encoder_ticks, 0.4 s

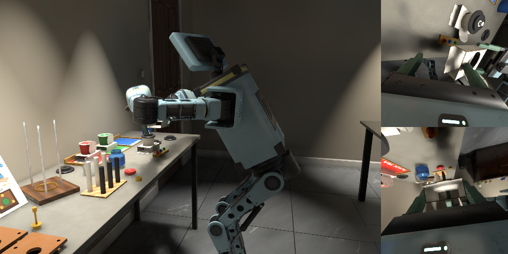R joints 112 49 -88 115 118 -37 137, 462 -35 189, 0 86 -51, -100 -1 -3, 84. L joints 123 49 -86 115 108 -66 63, 465 106 205, 1 -52 -85, -2 -85 52, 100. Torso joints 364. Base. Camera -177 1527 533, 28 -94 -21, -96 -28 -1
3326,2605,1051,3362,3391,1626,3612,84,3452,2603,1074,3354,3272,1293,2769,100,364,0,0,2048

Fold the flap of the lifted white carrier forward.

3328,2645,1062,3368,3406,1583,3592,81,3468,2632,1089,3356,3295,1255,2750,100,364,0,0,2048
